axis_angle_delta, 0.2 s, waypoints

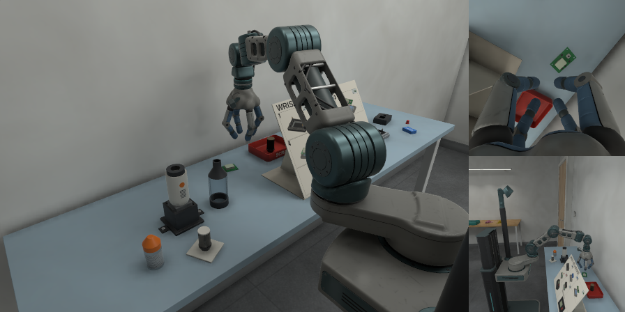R 681 -41 893, 1 0 -100, 97 -22 1, 44, tips 0 -32 158, 32 0 157, 0 32 158, -32 0 157. Camera -111 568 1322, 72 -52 -46, -59 -80 -3

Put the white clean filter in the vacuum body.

position: -1.6 5.0 1.5; rotation: 0.00 0.14 0.99 3.5; gripper: 4.4; thumb: 0.0 0.0 0.0; index: 0.0 0.0 0.0; middle: 0.0 0.0 0.0; ring: 0.0 0.0 0.0
